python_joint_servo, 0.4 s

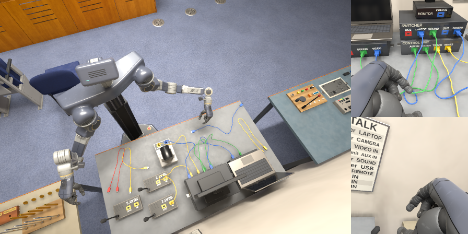R joints 73 58 -25 121 35 -106 39, 413 -468 478, 46 -3 -89, 61 -72 34, 17, tips 15 25 125, 15 69 126, 7 43 75, -10 40 66, -22 39 60. L joints 78 43 -46 63 81 -87 -33, 451 432 175, -4 -59 -80, -99 13 -5, 19, tips 15 -23 124, 15 -71 126, 7 -44 74, -10 -40 66, -21 -39 60. Torso joints 710. Base. Camera 745 -112 1477, -32 28 -90, 66 75 0
right.servo_j([1.268, 1.018, -0.428, 2.105, 0.612, -1.852, 0.673])
right.gripper.move(0.017)
right.move_thumb(0.015, 0.025, 0.125)
right.move_index(0.015, 0.069, 0.126)
right.move_middle(0.007, 0.043, 0.075)
right.move_ring(-0.010, 0.040, 0.066)
right.move_little(-0.022, 0.039, 0.060)
left.servo_j([1.361, 0.759, -0.800, 1.093, 1.418, -1.523, -0.568])
left.gripper.move(0.019)
left.move_thumb(0.015, -0.023, 0.124)
left.move_index(0.015, -0.071, 0.126)
left.move_middle(0.007, -0.044, 0.074)
left.move_ring(-0.010, -0.040, 0.066)
left.move_little(-0.021, -0.039, 0.060)
torso.move(0.710)
base.move(0.000, 0.000, 0.000)

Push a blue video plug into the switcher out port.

right.servo_j([1.270, 1.017, -0.427, 2.106, 0.614, -1.853, 0.672])
right.move_index(0.015, 0.069, 0.125)
right.move_middle(0.006, 0.043, 0.075)
right.move_little(-0.021, 0.039, 0.060)
left.servo_j([1.141, 0.811, -0.810, 0.625, 1.459, -1.504, -0.951])
left.gripper.move(0.020)
left.move_middle(0.007, -0.043, 0.073)
left.move_ring(-0.010, -0.041, 0.066)
